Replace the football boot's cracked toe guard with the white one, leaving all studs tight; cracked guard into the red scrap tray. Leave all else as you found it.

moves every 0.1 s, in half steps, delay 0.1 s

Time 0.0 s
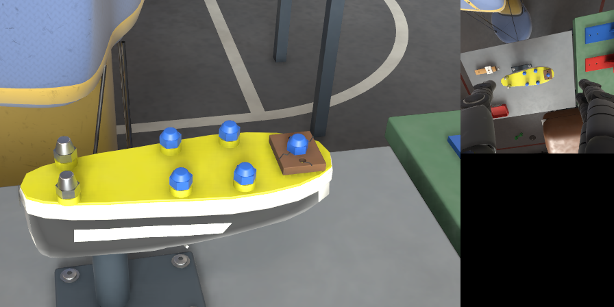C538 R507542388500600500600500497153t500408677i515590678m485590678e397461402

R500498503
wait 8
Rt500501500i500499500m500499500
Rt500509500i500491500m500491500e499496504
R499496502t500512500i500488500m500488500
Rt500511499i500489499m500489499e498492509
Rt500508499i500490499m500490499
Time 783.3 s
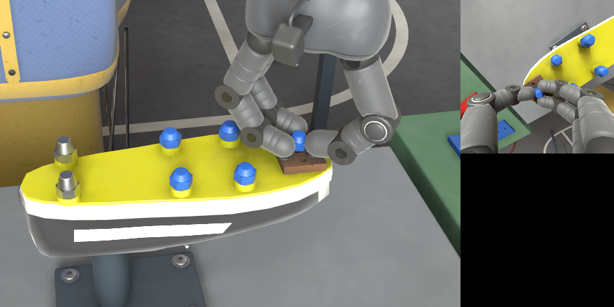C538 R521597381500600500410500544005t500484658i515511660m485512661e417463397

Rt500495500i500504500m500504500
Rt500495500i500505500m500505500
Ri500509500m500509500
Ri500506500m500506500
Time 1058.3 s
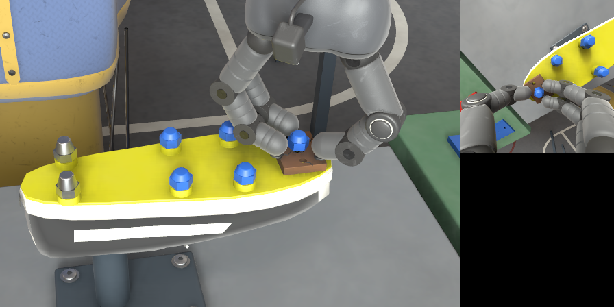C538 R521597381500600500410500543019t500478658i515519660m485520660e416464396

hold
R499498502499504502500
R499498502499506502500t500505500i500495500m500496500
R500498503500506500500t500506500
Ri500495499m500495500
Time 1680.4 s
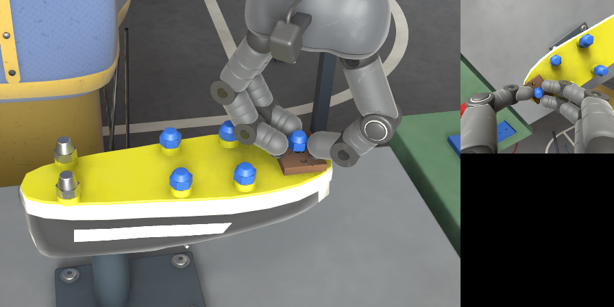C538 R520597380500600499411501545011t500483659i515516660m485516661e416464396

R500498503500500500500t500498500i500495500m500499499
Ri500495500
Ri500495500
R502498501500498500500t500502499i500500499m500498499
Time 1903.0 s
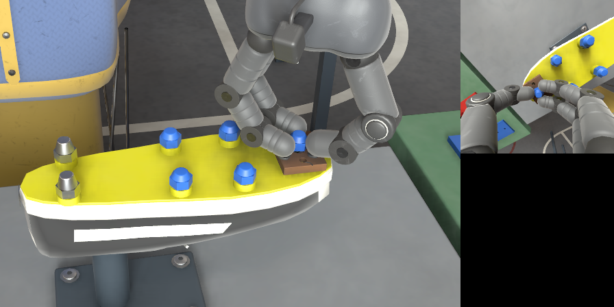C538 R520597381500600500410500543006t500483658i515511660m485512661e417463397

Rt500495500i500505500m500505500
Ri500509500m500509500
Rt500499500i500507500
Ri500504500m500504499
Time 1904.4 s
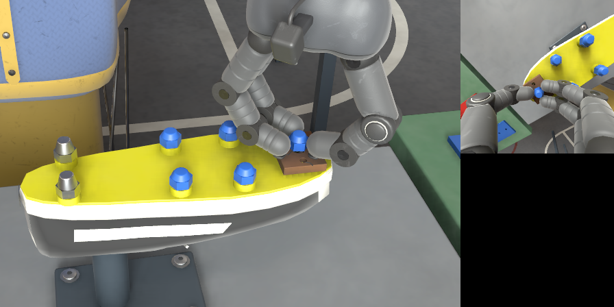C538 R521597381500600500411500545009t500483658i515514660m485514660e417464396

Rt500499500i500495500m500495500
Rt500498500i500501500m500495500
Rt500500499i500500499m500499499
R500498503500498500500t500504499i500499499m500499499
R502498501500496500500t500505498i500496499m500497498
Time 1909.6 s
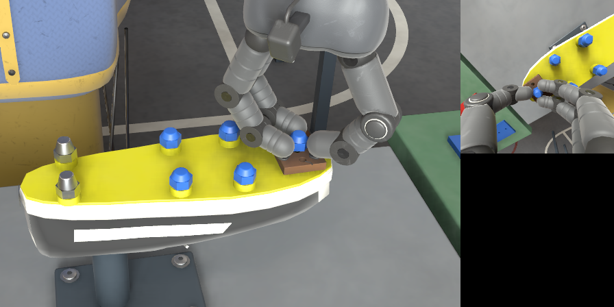C538 R520597381500600500410500544007t500481659i515510661m485510661e416464396

R502498501500498500500t500505498i500497497m500498498
R502498501500498500500t500505498m500497498
Rt500502499i500500499m500500499
Rt500497500i500506500m500505500
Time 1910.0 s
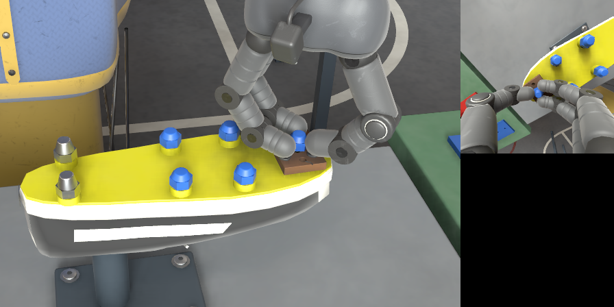C538 R520597381500600500410500543004t500484658i515510660m485511660e416464396

Rt500494501i500510500m500509500
Rt500494501i500510500m500509500
hold
Rt500499500i500503500
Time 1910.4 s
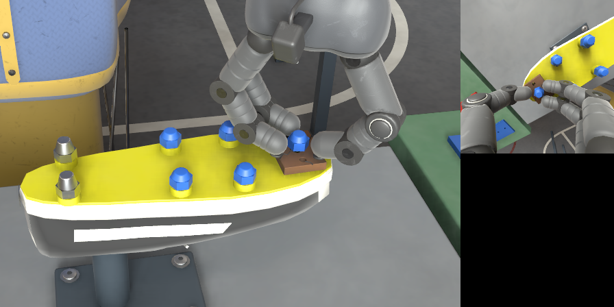C538 R521597381500600500410500543020t500478658i515520660m485520660e416464396

hold
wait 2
R499498502500502500500m500499500
R499498502500504500500t500505500i500496500m500496500
Ri500495500m500495500
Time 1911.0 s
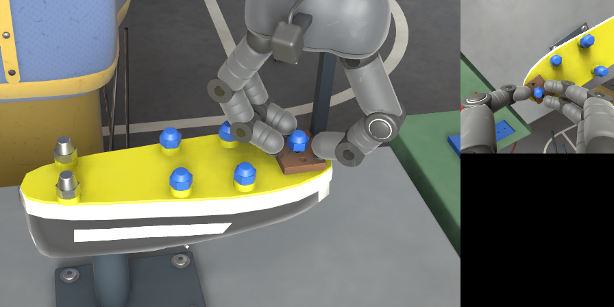C538 R520597381500600500410500544020t500478658i515521660m485521660e416464396

R500498503500502500500i500495500m500495500
Rt500503500i500495500m500495500
Rt500503500i500495500m500495500
Rt500503500i500495500m500495500
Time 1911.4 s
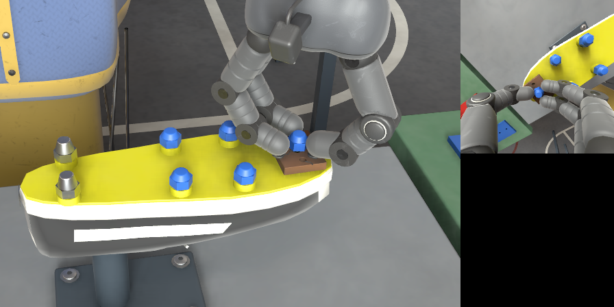C538 R521597381500600500411500545008t500484659i515514660m485514660e416464396

Rt500498500i500495500m500495500
R499498502i500495500m500495500
R499498502500498500500i500501500m500495500
Rt500503499i500499499m500499499
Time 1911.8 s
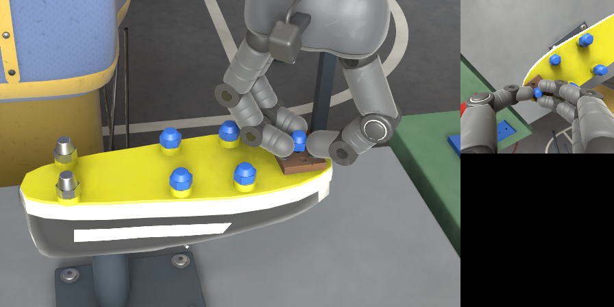C538 R520597381500600500411500545006t500482659i515510661m485511661e416464396

R502498501500496500500t500505498i500498498m500498498
Rt500506498i500497498m500498497
Rt500502499i500500499m500500499
Rt500497500i500506500m500506500
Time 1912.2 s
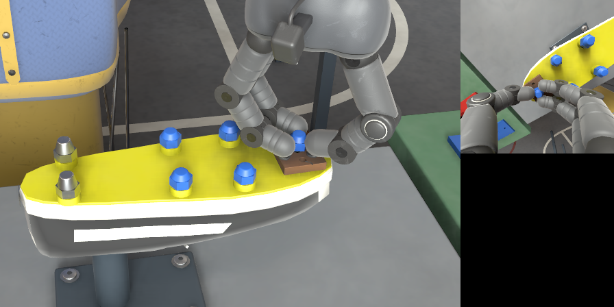C538 R521597381500600500410500543004t500485658i515511660m485511660e416464396

Rt500494500i500509500m500509500
Rt500494501i500509501m500509500
hold
Ri500502500m500502500
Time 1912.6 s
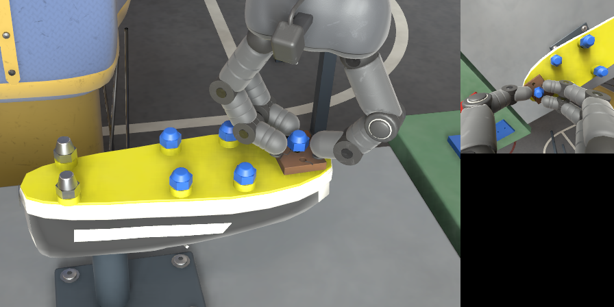C538 R521597381500600500410500543018t500479659i515519660m485520660e416464396

hold
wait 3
R499498502500502500500t500506500i500496500m500496500
R499498502500504500500i500495500m500495500
Rt500506500i500495500m500495500
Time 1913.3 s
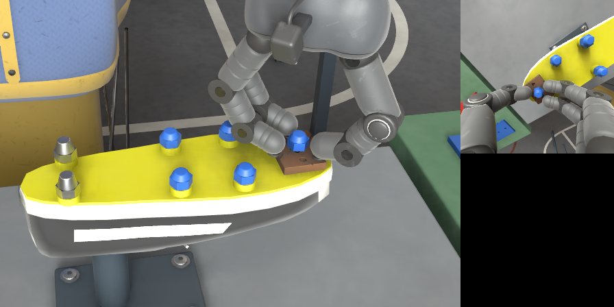C538 R520597381500600500410500544016t500481659i515518660m485519660e416464396

Rt500504500i500495500m500495500
R500498503t500498499i500495500m500495500
Ri500495500m500495500
Ri500495500m500495500
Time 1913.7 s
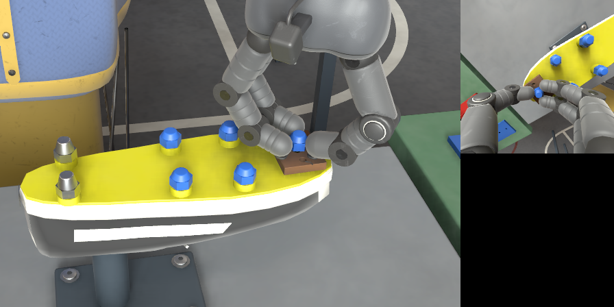C538 R521597381500600500411500545008t500483659i515512660m485513660e416464396

Rt500499500i500499500m500494500
Rt500501500m500499499
R502498501500498500500t500503499i500499499m500499498
R502498501500496500500t500505498i500497498m500497497
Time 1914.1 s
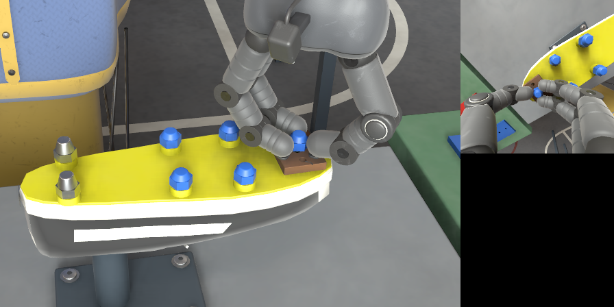C538 R520597381500600500410500545007t500482658i515511660m485511661e416464396

Rm500497498
Rt500501499i500500499m500500499
Rt500497501i500506500m500505500
Rt500494501i500510500m500509500
Rt500494501i500509500m500509500
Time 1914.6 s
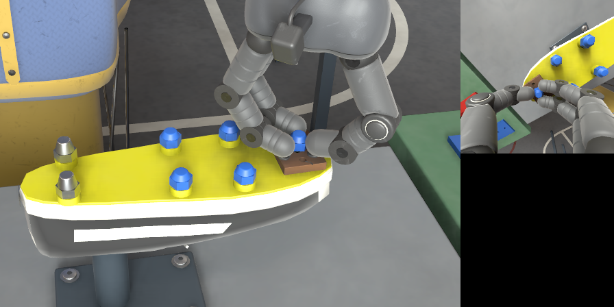C538 R521597381500600500410500543009t500483658i515513660m485514660e416464396

hold
Rt500499500m500502500
hold
hold
hold
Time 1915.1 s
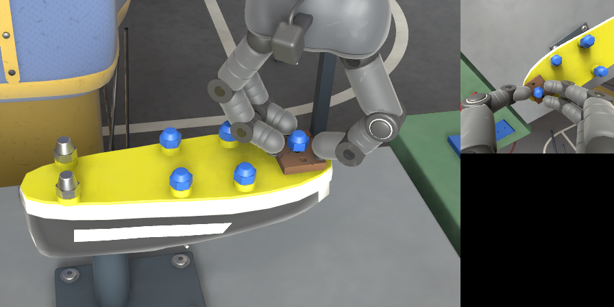C538 R521597381500600500410500543020t500478658i515521660m485521660e416464396

hold
R499498502499502502500t500505500i500496500m500496500
R499498502499504502500t500506500m500495500
Ri500495500m500495500
Rt500504500i500495500m500495500
Rt500498500i500495500m500495500
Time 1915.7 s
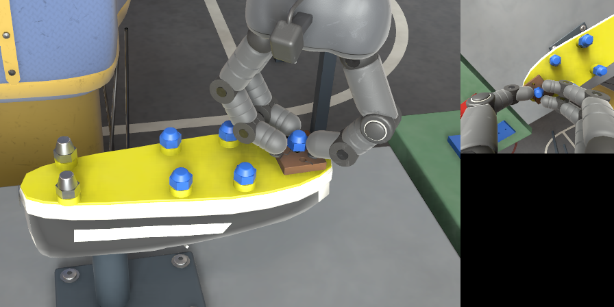C538 R520597381500600500411500545011t500483659i515517660m485517660e417464396

R500498503i500495500m500495500
Ri500495500m500495500
Ri500495500m500494500
R500498500498498499500t500501500i500500499m500499499
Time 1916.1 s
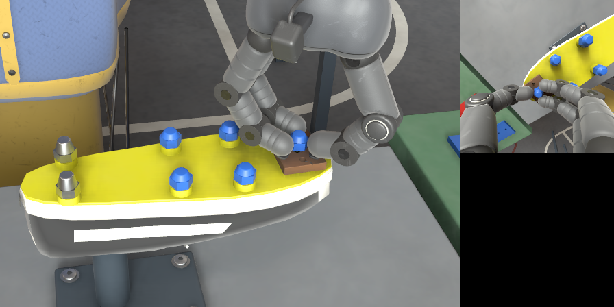C538 R520597381499600500411500545008t500482659i515512660m485512661e417464396

Rt500503499i500500499m500499498
R502498501500498500500t500505498i500498498m500497497
Rt500505498
R500498503500498500500t500501499i500500499m500499499
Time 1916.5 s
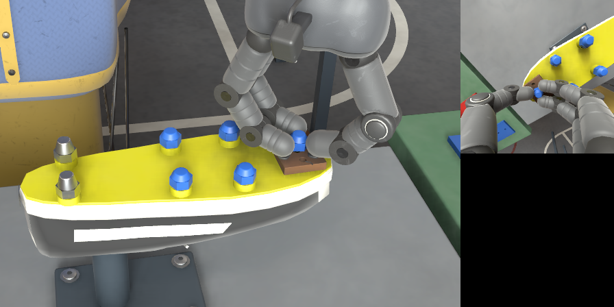C538 R521597381500600499410500543005t500484658i515511659m485511660e417464396

Rt500497500i500506500m500505499
Rt500494501i500509501m500509500
Rt500494501i500509501m500509500
R499498502
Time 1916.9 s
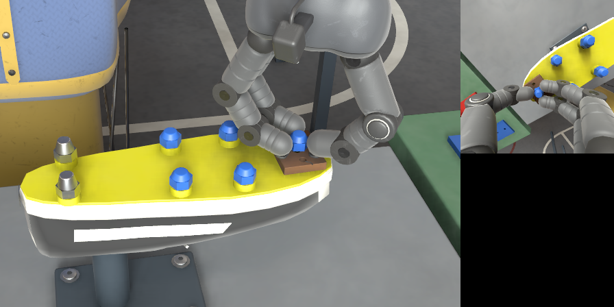C538 R521597381500600499410500543011t500482658i515515659m485515659e417464397

hold
hold
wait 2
R500498503500502500500
R502498501500504500500t500506500i500496500m500496500
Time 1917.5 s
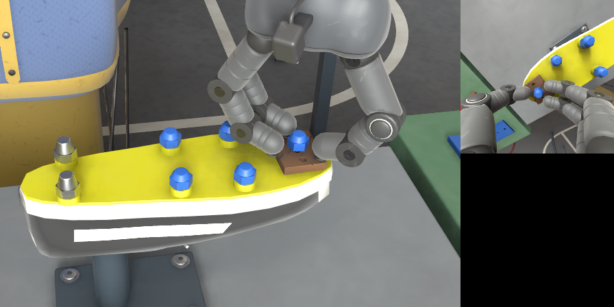C538 R520597381500600499410500543021t500477659i515521660m485521660e417464396

Ri500495500m500495500
R500498503500502500500t500506500i500495500
Rt500504500i500495500m500495500
Ri500495500m500495500
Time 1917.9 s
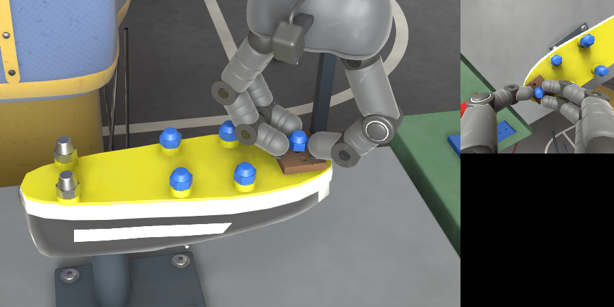C538 R521597381500600500411500545010t500484659i515516660m485516660e417464396

Rt500498500i500495500m500495500
R499498502i500495500m500495500
Ri500500499m500495500
Rm500495500
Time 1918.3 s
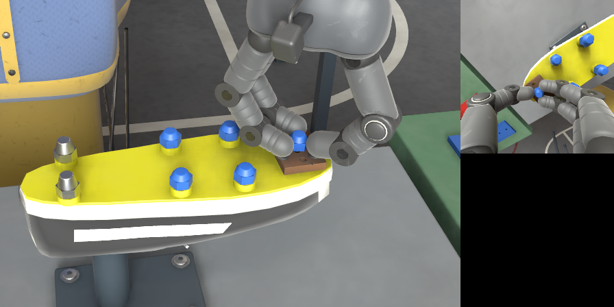C538 R521597381500600500411500545007t500483659i515512661m485512660e417464396

Rt500502499i500498499m500499499
R502498501500498500500t500504498i500496499m500498498
R502498501500496500500t500505497i500495498m500497497
hold
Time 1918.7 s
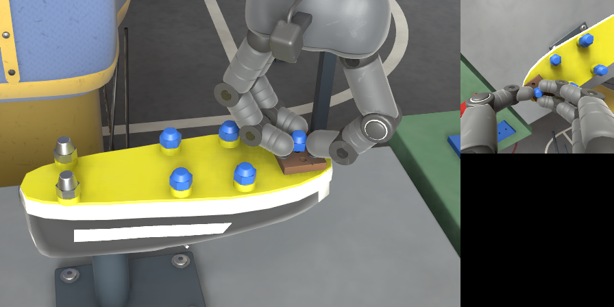C538 R521597381500600500410500544005t500484658i515511660m485511660e417464396

R500498500500498500500t500501499i500498499m500498499
Rt500499501i500501501m500500501
Rt500497501i500502501m500502501
Rt500496500i500504500m500503500
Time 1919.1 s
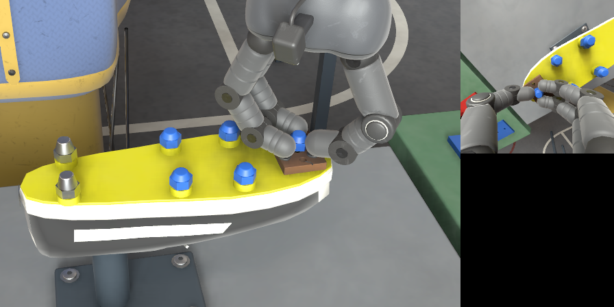C538 R521597381500600500410500543005t500484658i515511660m485511661e417464396

R500498503t500495500i500505500m500504500
Rt500495500i500509500m500509500
R499498502t500497500i500507500m500509499
Rm500506499
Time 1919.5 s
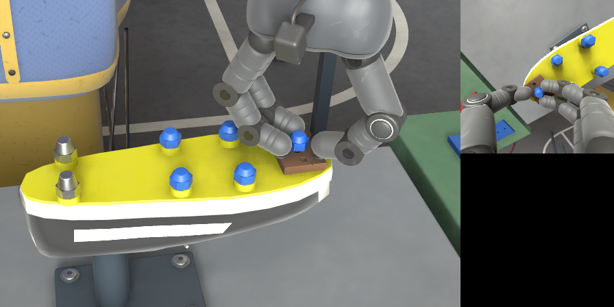C538 R521597381500600500410500543017t500478658i515518660m485518661e417464396

Rm500502500
hold
Rm500499500
Rt500501501m500499500
R499498504500502500500
R499498504500504500500t500505500i500495500m500495500
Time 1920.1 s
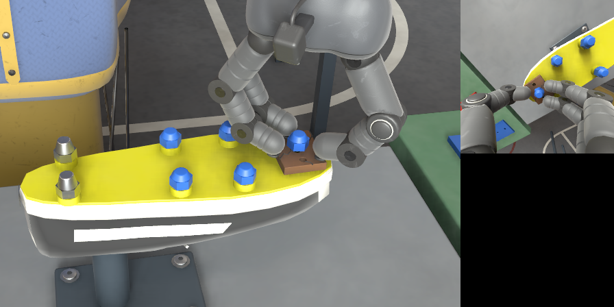C538 R521597380500600500410500543021t500478658i515521660m485521660e417464396

hold
Rt500504500i500495500m500495500
Rt500503500i500495500m500495500
Rt500503500i500495500m500495500
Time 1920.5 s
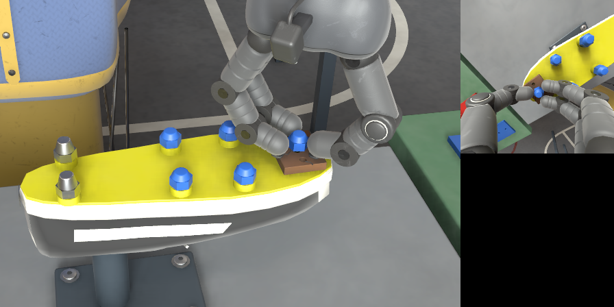C538 R521597381500600500410500544011t500483658i515516660m485516660e417464396

Rt500503500i500495500m500495500
R499498502t500498500i500495500m500495500
Ri500500499m500495500
Rt500501499i500499499m500499499
R500498500t500504498i500498498m500499498
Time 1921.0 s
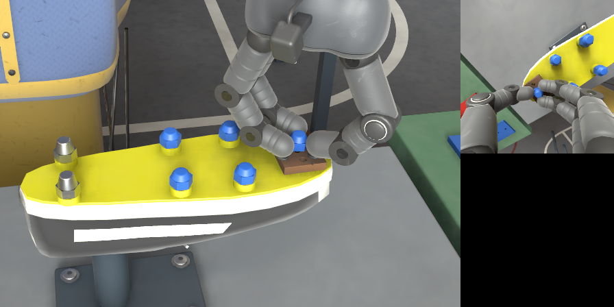C538 R520597381500600500410500544006t500482659i515511660m485510661e416464396

Rt500506498i500497499m500498498
Rt500504498
hold
Rt500502499
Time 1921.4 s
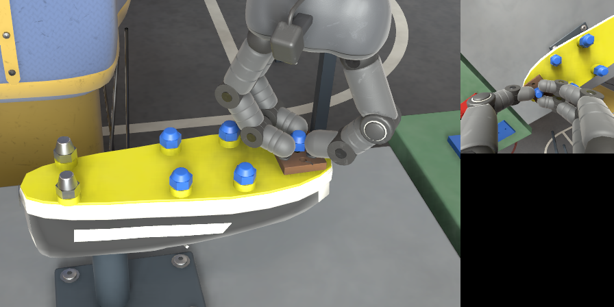C538 R520597381500600500410500544004t500485658i515510660m485511660e417464396

Rt500503499m500496498
Ri500497499
R499498502500498500500t500504498
hold
R499498502500498500500
Rt500501500i500499500m500499500
Rt500499500i500501500m500501500
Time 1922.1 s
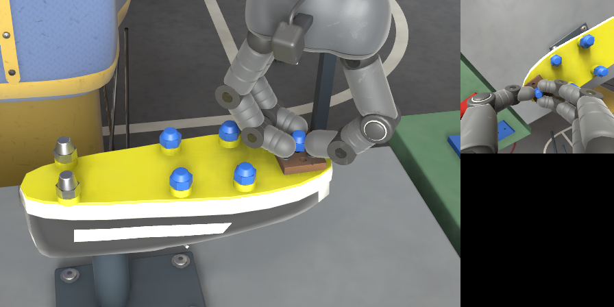C538 R520597381500600500410500543003t500485658i515510660m485511660e417464396

Rt500498500i500503500m500502500
Rt500496500i500504500m500504500
Rt500495500i500505500m500505500
Rt500494500i500508500m500509500
Rt500497500m500509500
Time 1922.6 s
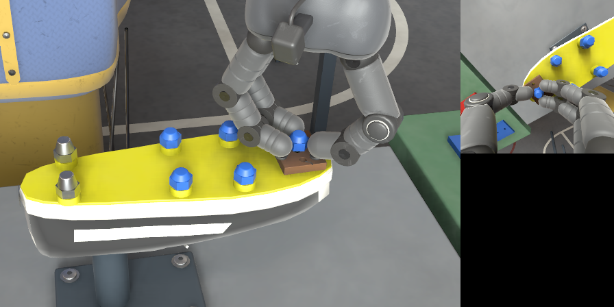C538 R520597381500600500410500543011t500481659i515514660m485514660e417464396

Rt500499500m500505500
Rm500501500
Rm500499500
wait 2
R500496503
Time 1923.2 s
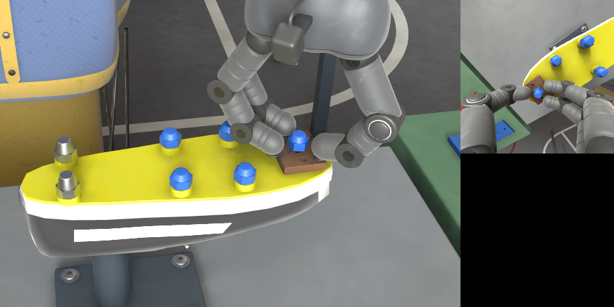C538 R520597380500600500410500543021t500478659i515520660m485521660e416464396

R502496504500502500500t500504500i500496500m500496500
R500498503500504500500t500505500i500495500m500495500
R500498503m500495500
Rt500504500i500495500m500495500
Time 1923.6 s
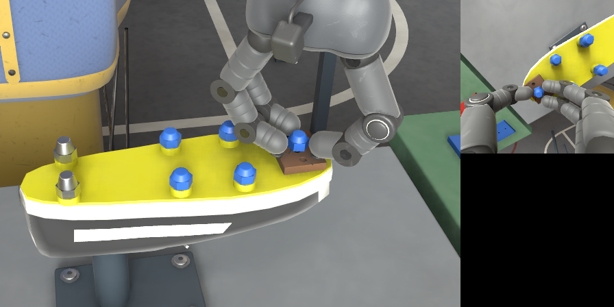C538 R521597381500600500411500545013t500481659i515517660m485517660e417464396

Rt500503500i500495500m500495500
Rt500503500i500495500m500495500
Rt500499500i500495500m500495500
Ri500501500m500495500
